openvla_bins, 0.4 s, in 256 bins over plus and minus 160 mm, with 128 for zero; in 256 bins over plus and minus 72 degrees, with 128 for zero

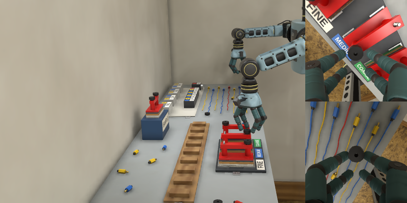R 510 -180 2542, 6 97 24, 98 -11 19, 22, tips 19 -19 131, 19 20 131, -19 13 129, -19 -13 130. L 358 94 1579, 6 97 24, -69 -13 71, 34, tips 19 25 131, 19 -25 131, -19 -24 131, -19 25 131. Base. Camera 596, -6 -97 -24

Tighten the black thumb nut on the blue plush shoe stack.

128 128 128 128 128 128 14 128 128 128 128 128 128 128 128 128 128 128 128 116 128 130 123 45 107 77 128 128 128 128 128 128 128 128 128 128 128 128 128 128 128
